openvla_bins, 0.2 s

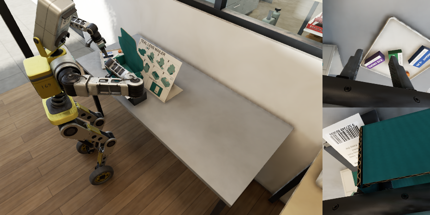R -214 -164 1339, 38 41 83, -54 -63 56, 9. L -428 -411 1519, 18 57 80, -54 -63 56, 50. Base. Camera 1791, 0 -67 -74

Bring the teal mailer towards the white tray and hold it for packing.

128 128 128 128 128 128 0 128 128 128 128 128 128 116 131 128 118
